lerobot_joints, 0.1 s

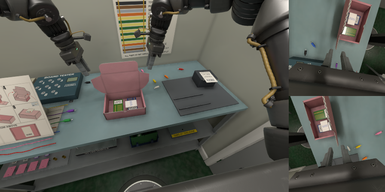R joints 125 11 -128 73 -57 47 -113, 622 -127 233, 0 21 -98, 100 1 0, 26. L joints 125 17 -129 75 -60 46 -118, 621 184 233, 0 -21 -98, -100 0 0, 26. Torso joints 705. Base. Head -10 47. Camera 129 -14 541, 67 -12 -73, -17 -98 0
{"right_j1.pos": 124.6, "right_j2.pos": 10.7, "right_j3.pos": -127.8, "right_j4.pos": 72.6, "right_j5.pos": -57.1, "right_j6.pos": 47.0, "right_j7.pos": -112.9, "right_grip.pos": 24, "left_j1.pos": 125.3, "left_j2.pos": 16.9, "left_j3.pos": -128.7, "left_j4.pos": 74.8, "left_j5.pos": -59.5, "left_j6.pos": 45.7, "left_j7.pos": -118.3, "left_grip.pos": 24, "t1.pos": 704.9, "forward.pos": 0.0, "left.pos": 0.0, "turn_left.pos": 0.0, "pan.pos": -10.0, "tilt.pos": 47.0}

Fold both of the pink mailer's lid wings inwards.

{"right_j1.pos": 123.8, "right_j2.pos": 10.9, "right_j3.pos": -127.3, "right_j4.pos": 73.2, "right_j5.pos": -56.8, "right_j6.pos": 45.7, "right_j7.pos": -111.9, "right_grip.pos": 24, "left_j1.pos": 124.5, "left_j2.pos": 17.2, "left_j3.pos": -128.2, "left_j4.pos": 75.5, "left_j5.pos": -59.2, "left_j6.pos": 44.5, "left_j7.pos": -117.2, "left_grip.pos": 24, "t1.pos": 704.6, "forward.pos": 0.1, "left.pos": 0.0, "turn_left.pos": 0.0, "pan.pos": -10.0, "tilt.pos": 47.0}
